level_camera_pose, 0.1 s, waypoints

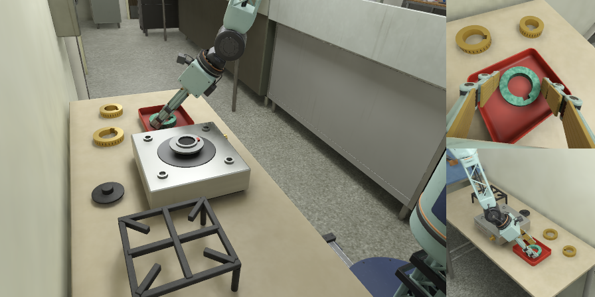R -177 478 914, -62 77 15, 24 0 97, 95. Base. Camera 514, 3 55 83, 100 -5 0
R456619478438577515524500597095 B500500500

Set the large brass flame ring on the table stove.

R456612478439578515524500597095 B500501500
